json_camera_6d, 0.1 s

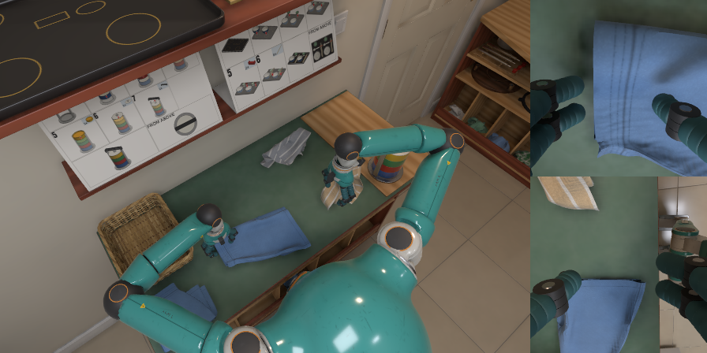R 225 50 1098, 3 55 83, 54 69 -48, 55, tips 0 -37 145, 12 35 146, -12 36 146. L -148 238 1179, 5 53 84, 84 -49 26, 50, tips 0 34 145, 12 -33 147, -12 -33 146. Base. Camera 1148, -3 -56 -83
{"right": {"position": [0.225, 0.050, 1.098], "rotation": [0.840, -0.464, 0.280, 0.541, 0.691, -0.479], "gripper": 0.055, "thumb": [0.000, -0.037, 0.145], "index": [0.012, 0.035, 0.146], "middle": [-0.012, 0.036, 0.146]}, "left": {"position": [-0.148, 0.238, 1.179], "rotation": [-0.546, -0.692, 0.472, 0.836, -0.485, 0.256], "gripper": 0.050, "thumb": [0.000, 0.034, 0.145], "index": [0.012, -0.033, 0.147], "middle": [-0.012, -0.033, 0.146]}, "base": [0.000, 0.000, 0.000]}

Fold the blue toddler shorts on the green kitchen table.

{"right": {"position": [0.225, 0.050, 1.098], "rotation": [0.840, -0.464, 0.280, 0.541, 0.691, -0.479], "gripper": 0.055, "thumb": [0.000, -0.037, 0.145], "index": [0.012, 0.035, 0.146], "middle": [-0.012, 0.036, 0.146]}, "left": {"position": [-0.147, 0.243, 1.187], "rotation": [-0.546, -0.692, 0.472, 0.836, -0.486, 0.255], "gripper": 0.050, "thumb": [0.000, 0.034, 0.145], "index": [0.012, -0.033, 0.146], "middle": [-0.012, -0.033, 0.146]}, "base": [0.000, 0.000, 0.000]}
